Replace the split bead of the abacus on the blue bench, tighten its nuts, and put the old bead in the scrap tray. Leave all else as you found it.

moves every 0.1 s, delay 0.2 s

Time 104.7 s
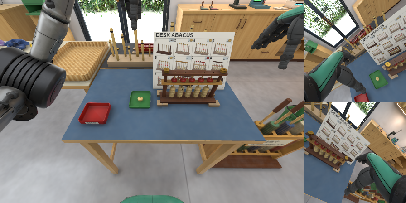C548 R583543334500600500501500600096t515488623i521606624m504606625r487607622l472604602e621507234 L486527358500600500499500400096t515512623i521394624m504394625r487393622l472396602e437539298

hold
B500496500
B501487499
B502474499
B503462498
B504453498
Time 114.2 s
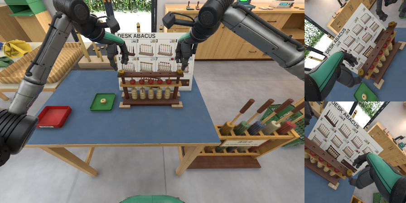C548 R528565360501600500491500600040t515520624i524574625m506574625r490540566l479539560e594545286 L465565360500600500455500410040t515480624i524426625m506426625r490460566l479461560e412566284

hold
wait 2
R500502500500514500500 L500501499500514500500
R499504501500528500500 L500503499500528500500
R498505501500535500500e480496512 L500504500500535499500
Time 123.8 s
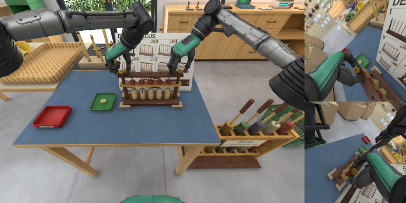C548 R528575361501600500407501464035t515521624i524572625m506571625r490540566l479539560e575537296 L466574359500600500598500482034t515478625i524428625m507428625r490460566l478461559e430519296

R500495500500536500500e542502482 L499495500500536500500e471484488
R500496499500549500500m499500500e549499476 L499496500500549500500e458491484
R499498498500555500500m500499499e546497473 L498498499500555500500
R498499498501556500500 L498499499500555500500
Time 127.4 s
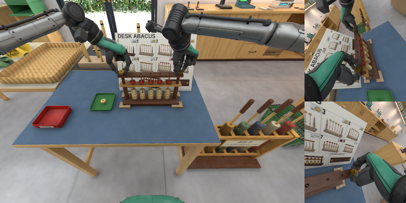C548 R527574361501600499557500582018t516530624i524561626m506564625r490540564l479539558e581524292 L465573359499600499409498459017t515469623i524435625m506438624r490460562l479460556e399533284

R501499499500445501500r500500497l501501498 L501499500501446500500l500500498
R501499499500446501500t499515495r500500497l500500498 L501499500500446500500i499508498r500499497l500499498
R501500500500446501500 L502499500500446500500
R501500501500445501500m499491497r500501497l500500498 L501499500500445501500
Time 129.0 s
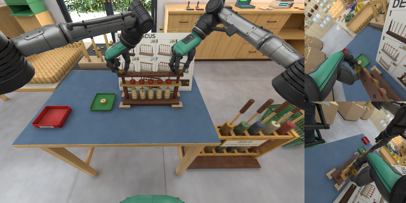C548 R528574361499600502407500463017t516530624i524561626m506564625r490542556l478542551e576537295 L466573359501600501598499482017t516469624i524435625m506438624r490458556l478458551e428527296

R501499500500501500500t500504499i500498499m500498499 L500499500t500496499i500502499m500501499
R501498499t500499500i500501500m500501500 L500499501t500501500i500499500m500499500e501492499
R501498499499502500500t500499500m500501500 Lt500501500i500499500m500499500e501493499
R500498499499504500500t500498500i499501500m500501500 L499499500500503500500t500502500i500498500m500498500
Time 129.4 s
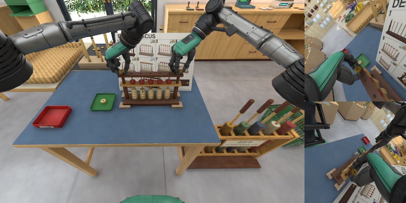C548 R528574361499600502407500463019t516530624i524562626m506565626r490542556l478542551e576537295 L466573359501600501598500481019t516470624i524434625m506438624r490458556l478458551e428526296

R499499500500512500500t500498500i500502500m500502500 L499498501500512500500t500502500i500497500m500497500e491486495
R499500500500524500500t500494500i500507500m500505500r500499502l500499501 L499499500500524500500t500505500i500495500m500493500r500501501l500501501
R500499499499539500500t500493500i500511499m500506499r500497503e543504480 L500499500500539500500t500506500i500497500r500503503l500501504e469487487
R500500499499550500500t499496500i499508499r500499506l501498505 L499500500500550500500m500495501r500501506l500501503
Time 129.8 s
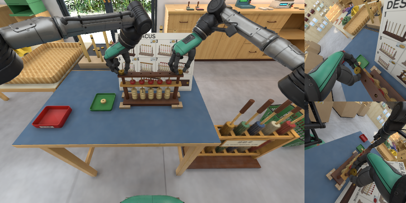C548 R528574361500600502403500475024t516527624i524565626m506567626r490542556l478542551e579537294 L466573359500600501595500470025t515473624i524431625m506435624r490458556l478459551e427523295

R499500499500554501500i500503500r500499504l501499503 L499499500500553500500i499499501r500500505l501502503
R498499499500554501500i500499500m501500500r500500503l501498504e532490478 L499499499500553500500r500501503l501502503
R498499499500552501500r500500502l501499503 L499499500500552500500r500500502l501501503
R498499499500550501500r500500502 L499499500500550499500r500500502
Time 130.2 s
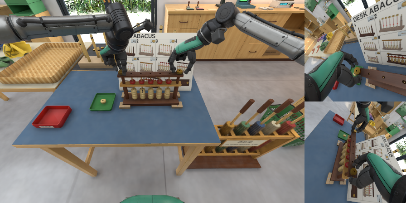C548 R528574361501600501410500543036t515522624i524573625m506572625r490540562l479540555e595538286 L466572359500600500554500416035t515478624i524428626m506429625r490460562l478461555e411519289

R498499500500550501500r500500502l500500502 L499499500500550499500r500500502l501500502
R499499500500552500500r500500502 L499499500501551499500r500500502l500500502
R499499501500552500500r500500502l500500501 L498499501501551499500e485511489
R499499501500551500500l500501501 L498500502500550499500
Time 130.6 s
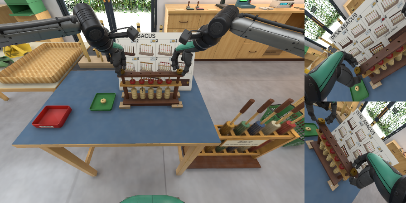C548 R527573361500600500461500592035t515522624i524572625m507572625r490540564l479538558e601532281 L466572359499600500484499401035t515479624i523428626m506429625r490460565l479462559e397523281

R500500501500551499500 L499499502500549499500
R500500501499551499500 L500500501500550499500
R500500501499552499500 L500499501499551499500
R500500500499554499500e451498521 L500500500499554500500e531510525
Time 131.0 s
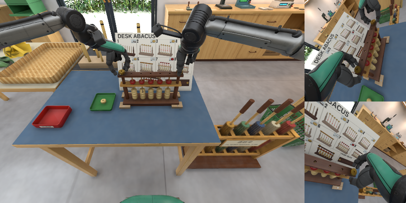C548 R527573361499600501533500595035t515522624i524572625m507572625r490540566l479539559e593529287 L465572359499600500423499436035t515479624i523428626m506429625r490460566l478461559e394529279

R499500499498555498500e446489518 L501500499499555500500
R499500499498548499500e451482512 L502499499500548499500
R500499499499537499500e462483506 L502499499499536499500
R500499499499522499500 L501500498499521500500
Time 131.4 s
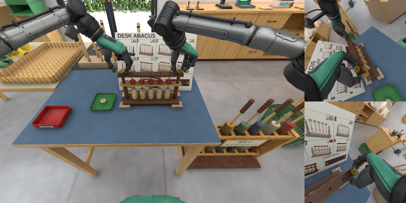C548 R527573361500600500589500546035t515522624i524572625m507572625r490540566l479539559e574527295 L465572359499600500400499507035t515479624i523428626m506429625r490460566l478461559e405533288

R500498499 L501499499500509501500
hold
R500499499500500500500
hold
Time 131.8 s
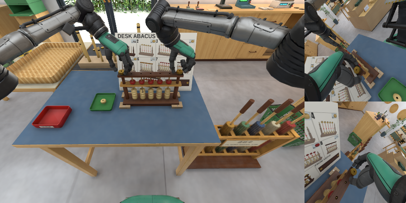C548 R527573361500600500598500521035t515522624i524572625m507572625r490540566l479539559e563523297 L466572359500600500406500533035t515479624i523428626m506429625r490460566l478461559e416533293

R500500500
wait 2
Ri500499500m500499500 Li500504500m500502500
R500500500t500504500i500496500m500496500 L500500499t500496501i500507500m500505500
R500501500500499500500i500496500 L500501499500499500500i500507500m500505500
Ri500496500m500496500 L500501499t500496500i500507499m500505500
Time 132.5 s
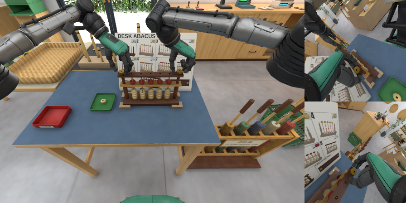C548 R527573361500600500598500521034t515522624i524571625m507571625r490540566l479539559e563523297 L466572359500600500406500533033t515479624i523430626m506430625r490460566l478461559e417533294

R500501500500499500500t500503500i500496500m500496500 L500501499500499500500t500495500i500502499m500505500
R500500500500499500500i500496500m500496500 L500500500500498500500t500495500m500501500
R500500500500498500500t500503500i500495500m500496500 Lt500495500m500499500
R499499500500490500500t500503500i500495500m500501500 L499500500500490500500t500499500m500501500
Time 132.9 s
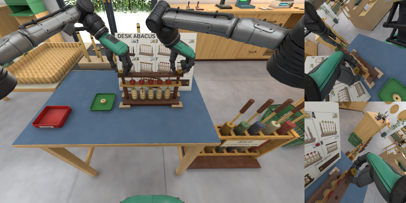C548 R527574361500600500598500522025t515527624i524566625m507566625r490540566l479539559e564524297 L466572359500600500405500532022t515473625i524436625m506435626r490460566l478461559e416533293

R499499499500479500500t500503500i499500500 L499500500500479500500t500495498i500503499m500505498
R499500499500465500500i499498499m500497499 L499500500500465500500t501488496i499507498m500508497r500500497l501499498
R500500498500454501500t500508498i499494498m500493498r500500498l500500498 L499499501500453500500t501483495i499509498m499510497
R501499498500447501500t501514496i499491497m499491497r500500497l501500497 L499499500501447500500t501485496m499509497r500500497l501499497
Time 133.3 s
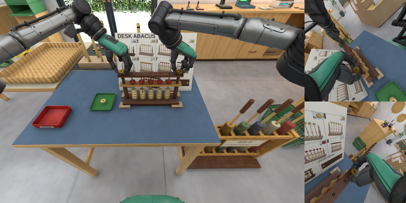C548 R527574361500600499591500542022t515529624i524564626m507566625r490540566l479539559e568523296 L466573359499600500401499511020t515470624i524436625m506435625r490460566l478461559e411534291

R500499498500446501500t501515495i499491497r500500497 L499499500501446500500r500500497
R500499499500446501500t500516495i499491497m500492497r500500497l501501498 L499499500501446500500i498509497l501500498
R500499499500446501500m500493498r500500497l500500498 L499499500501446500500r500500497l500500498
R500499499500446501500t499515496r500500497l500500498 L499500500501446500500l500500498
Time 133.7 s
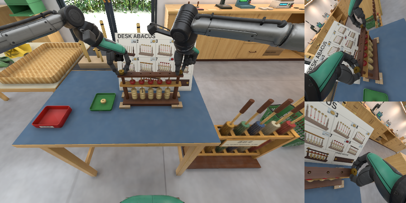C548 R527574361501600499538501592018t516530624i524563625m506564625r490540563l479539557e586523290 L466573359499600499420498441018t516469624i524436625m506436625r490460562l479460556e396533281

R500499499500446501500r500500497l500500498 L500500500500446500500r500499497l500500498
R500499500500445501500 L500500501500445500500
R501499500500445501500m500491497r500501497l500501498 L500500501501445500500t500485495r500499498l500499498
R501499500500446501500 L500499500501445500500
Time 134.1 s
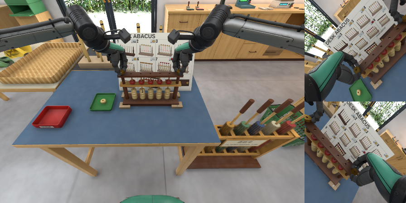C548 R527574360502600499462502593018t515531624i524562625m506564625r490540559l479540554e599528283 L466573359500600499484499401018t516469624i524436625m506437625r490460558l479460553e394527280

R501499501500446501500 L499499500500445500500
R501499501500445501500i498491498m500492497r500501499l500501499 L500500500500446501500r500499499l500499499
R501499501500445501500 L500500499500446501500
R501499500500448501500 L500499499500448500500
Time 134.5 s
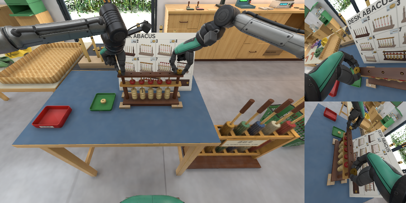C548 R528574361503600501408502539018t515530624i524562625m506564625r490541557l478541552e598535284 L466573359501600500559499419018t516470624i524437625m506437625r490459557l478459552e407525288

R501499500499457501500r499502499l500500499 L501499498500457500500i499507498r499498499
R501500499499469501500 L501499498500469500500
R501499499499483500500 L501499499500484500500
hold
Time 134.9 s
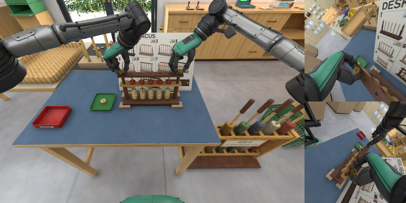C548 R528574361500600502404501473018t516531624i524563626m506564625r490543556l478542551e582537293 L466573359501600501596499474018t515470624i524437625m506437625r490457556l478458551e424527295

L500499499500499501500t501487496i498506498m500506498
R500500499500500500500 Lt501490497i499505499m501505498
L500499499500500500500
Lt501488497m500505498
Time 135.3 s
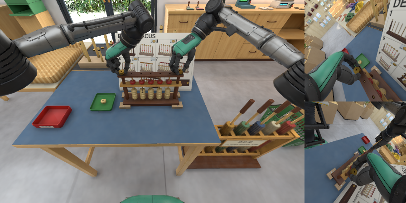C548 R528574361500600502407501464018t515531624i524563626m506564625r490543556l478542551e576536295 L466573359501600501599499483018t515470624i524437625m506437625r489457556l478458551e428528296

R500499500t500510497i499494498m500494498 Lt500492498i499504499m500504499e500492499
R501498500t500503499i500498499m500498499 L500499500500501500500t500498500i499501500m500501500
R501497499500501500500t500499500i500501500m500501500 L500498500t500501500i500499500m500499500e500491499
Rt500499500i500501500m500501500 L500498499500501500500t500501500i500499500m500499500e499494499
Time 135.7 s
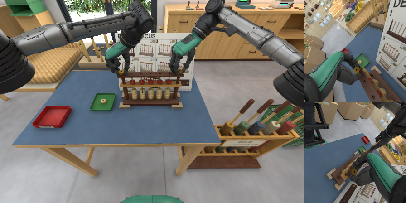C548 R528574361500600502407501464018t515530624i524563626m506564626r490543556l478542551e576537295 L466573359501600501598499483019t515471624i524436625m507436626r489457556l478458551e428527296

R500498499500504500500t500498500i500502500m500501500 L501498499500504500500t500501500i500498500m500498500e499491499
R500498499500513500500t500498500i500502500m500502500 L500498500500513500500t500502500i500497500m500497500e491484495
R500499499500525500500t500494500i500507500m500506500r500499502l500499501 L499499500500525500500t500506500i500494500m500493500r500501502l500500501
R500500499500540500500t500494500r500498504l500499504e543504479 L499499500500540500500r500502504l501502503
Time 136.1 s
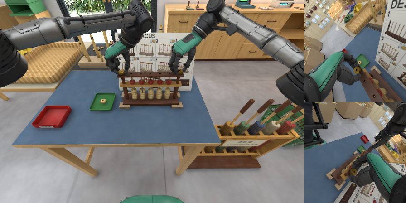C548 R528573361500600502405501469023t515528624i524565626m506566626r490543556l478542551e577536294 L466572359501600501597499478023t515472624i524434626m507434626r489457556l478458551e428523296

R499500499499551501500m500503499r501497505l501498506 L499499500500551500500m500497500r501503505l501503504
R498499498500554502500r500499506l501500504e541494474 L499499500500554500500r500501506l500501504
R498499499500553501500l500500503 L499499500500553500500r500500504l500500503
R498498499500551501500r500501503l500500502 L499499500501552499500r500499503
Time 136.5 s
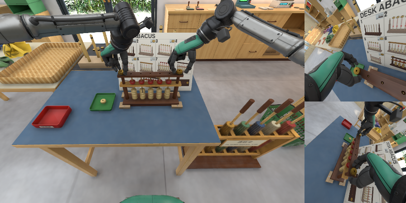C548 R528574361501600501404501528035t515522624i524572626m506572625r490540561l478540555e592538287 L466572359500600500568500427034t515478624i524429626m507428626r490460560l478461555e415520291

R498500500500550501500r500500502 L499500500501551499500r500500502l501500502
R499500500500550500500r500500502l501500501 L499500500500550499500r500500502
R499499501500552500500l501500501 L499500500500551499500l500500502e478512484
R499499501500552500500 L499499501501551499500r500501501l500500501
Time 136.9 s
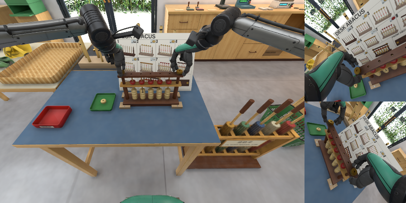C548 R527574361500600500447500585035t515522624i524572626m506572625r490541565l478540558e601533281 L466572359500600500500500400035t515478624i524429626m507428626r490459564l478460558e399523283

R499499501500551500500r500499501l500499501 L498499501501550499500
R500499501500550499500 L498499502500550499500
R500499501500551499500 L500500501500551499500
R500500501499552499500e456494522 L501500500500552499500e522512519
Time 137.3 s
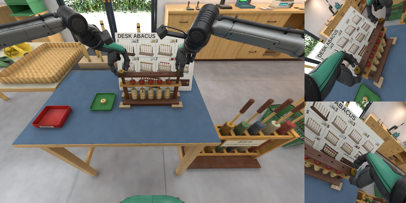C548 R527573361499600500517500599035t515522624i524572626m506572625r490540566l479539559e595530285 L465572359499600500434500425035t515478624i524429626m507428626r490460566l478460559e393528278

R500500501498554499500 L501500500500553499500
R500500500498555499500e447487517 L501499500500554499500
R499501499498547499500e454482510 L501500499499547500500
R500498499499535498500e462483506 L501499499500536500500
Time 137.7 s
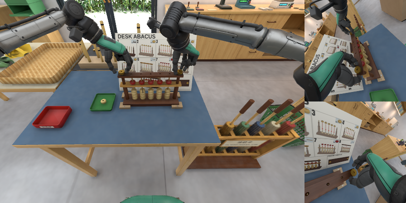C548 R527573362499600500580501560035t515522624i524572626m506572625r490540566l478539559e579528294 L466572359500600500400500491035t515478624i524429626m507428626r490460566l478460559e401534285

R500498499499520499500 L501499499500520500500
hold
L500499499
L500499499500500501500
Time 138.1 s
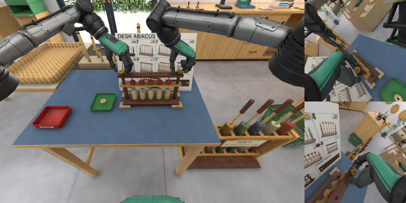C548 R527573361500600500598500521035t515522624i524572626m506572625r490540566l478539559e564523297 L466572359502600500406501534035t515478624i524429626m507428626r490460566l478460559e416534293

Rt500502500i500496499m500498500 Lt500498500i500503500m500503500
R500501500t500505500i500493499m500496500 L500501500t500495500i500506500m500506500
Ri500494500m500496500 L500502500500499500500i500506500m500506500
R500501499500499500500t500504500i500496500m500496500 Lt500496500i500506500m500506500
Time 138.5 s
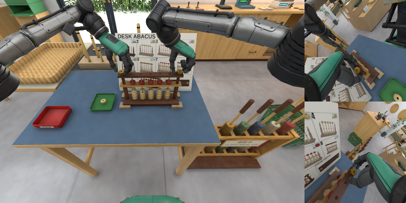C548 R527573361500600499598500521032t515523624i524569625m506570625r490540566l478539559e564523297 L466572359501600500406501534032t515477624i524430626m507430626r490460566l478460559e417534294

Rt500504500i500496500m500496500 L500500500500499500500t500496500i500506500m500506500
R500500500500499500500t500504500i500497500m500496500 L500499500500499500500t500496500i500504500m500506500
R500500500500497500500t500504500i499500500m500496500 L499500500500497500500t500498500i499500499m500501499
R500500499500489500500t500502500i499498500m500499500 L499500500500488500500t500494499i499505499m499504498
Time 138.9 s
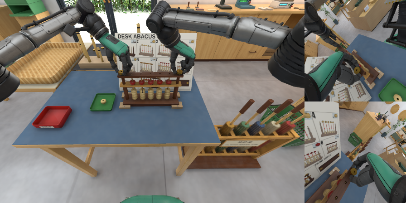C548 R527574361500600499598500522022t515528624i524564625m506565625r490540566l478539559e564523297 L466572359501600500405501533020t516472625i524437626m507437626r490460566l478460559e416534294

R500499499500478500500t501508498i499495499m500497499r500501498l501500499 L499500500500477501500t501488496i499508497m499507496r500500497l501500498
R500499499501464500500t501512496i499493498m500496498r500500497l501500497 L499500500500464501500t501483495i498511497m499510496
R499500499501453501500r500500497 L499500500500453500500r500500497l501500497
R500500499500447501500t500513497i499492498m500494498r500500497l501500497 L499500499500447500500t502485495i498510497r500500497
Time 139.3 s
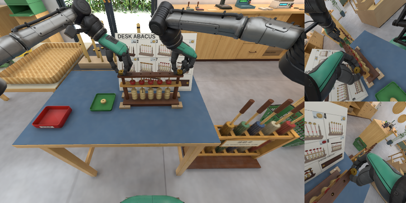C548 R527574361500600499590500543019t516530624i524564626m506564625r490540565l479539559e568522296 L466573359499600500401499510018t515470624i524437626m506437625r490460564l479460558e411535291

R500499498500446501500t500514496i499490497m500493497r500500497 L499500499500445500500l500500498
R500499499500446501500t500516495m500492497r500500497l501501498 L499500500501445500500r500500497l500500498
R500499499500445501500i498490497r500500497l500500498 L500500500501446500500
R500499499500445501500l500500498 L500500499501446500500m500508497r500499497l500499498
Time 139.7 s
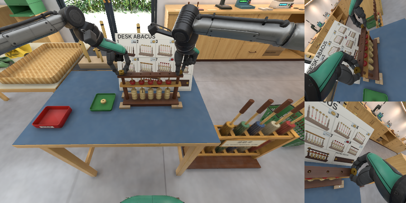C548 R527574361500600499536501593018t516530624i524563625m506563625r490540561l479539555e586523290 L466573359499600499420498439017t515470624i524438626m506438625r490460561l479460555e396533281

R500499499500446501500t500516495r500501497l500500498 L500500499500446500500
R500499500500446501500l500501498 L501500500500446500500
R500499500500445501500 L501500500500446500500t502484495r500499498l500499498
R500499500500445501500r499501499l500501499 L501500500500445501500
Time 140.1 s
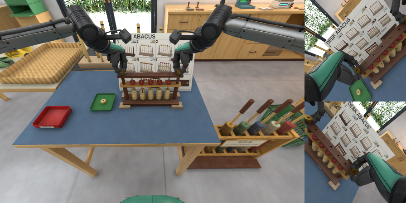C548 R527574360502600499460502592018t515531624i524563625m507564625r490540558l479540553e599528282 L466573359500600499485499401017t515471624i524438625m506438625r490459558l478459553e394528280

R501499500500446501500 L501500500500445501500
R501499500501445501500 L501500499500445501500m500507497r499498499
R501499500501445501500i499490497r500501499l500501499 L501499499500445501500
R501499500500448501500 L502500498500448501500
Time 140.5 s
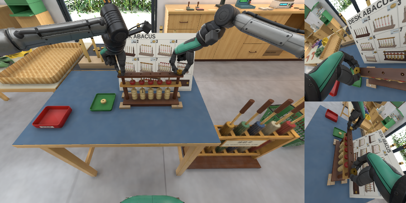C548 R528574361502600500407502537018t515531624i524563626m507564625r490541557l478541551e597535284 L466573359501600500559500420017t514471624i524439625m506439625r490459556l478458551e407526288

R501500500500458501500 L502500498500458500500
R501499500501470500500 L502500497500470500500
R501499499501484499500 L502499498499484500500
L502499498499495500500
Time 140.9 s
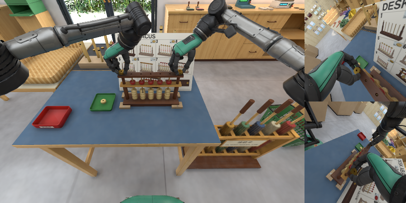C548 R528574361500600501404500472018t515531624i524563625m507564625r490542556l478542551e581537293 L466573359500600502596500474017t514471624i524438625m506438625r490457556l478458551e424528295

Rt501515495i498491497r500501500
Rt501511497i498493498m499495498
R500499500t500507498i499496499m500496499 Lt502490497i499506498m500505498e500492499
R500498500500501500500t500502500i500499500m500499500r500499500 L501499500t500498500i500501500m500501500
